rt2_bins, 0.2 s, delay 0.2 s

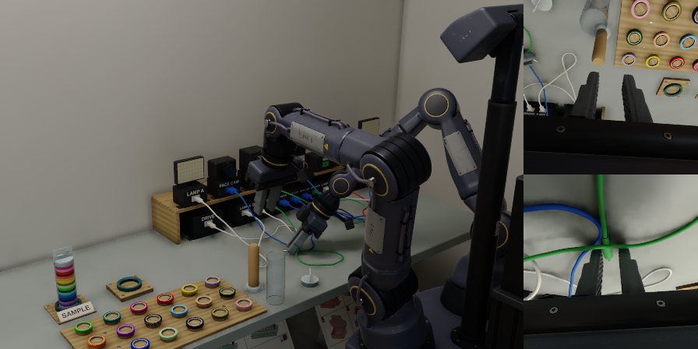R 505 63 818, 33 47 -82, -82 57 0, 17. L 338 290 1047, 31 -1 -95, 1 100 0, 25. Base. Camera -702 1105 1593, 74 -58 -34, -61 -79 0

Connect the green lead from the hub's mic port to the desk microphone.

0 127 125 128 128 128 128 207 128 128 128 128 128 128 197 128 128 128
